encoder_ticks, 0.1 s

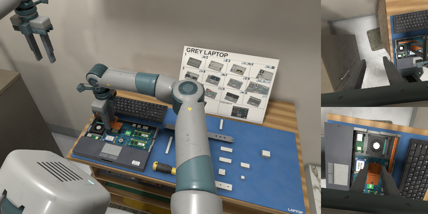R joints 96 2 -94 79 -84 87 -2, 610 101 891, 0 0 -100, 98 -18 0, 35. L joints 125 33 -112 60 116 -103 14, 700 337 1154, 0 0 -100, -19 -98 0, 50. Torso joints 607. Base. Camera -56 -180 1696, 69 6 -72, 8 -100 0
3141,2068,976,2948,1097,3041,2020,35,3467,2420,778,2734,3365,878,2205,50,607,0,0,2048

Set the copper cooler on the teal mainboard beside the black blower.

3141,2071,976,2952,1097,3040,2022,29,3467,2420,778,2734,3365,878,2205,50,607,0,0,2048
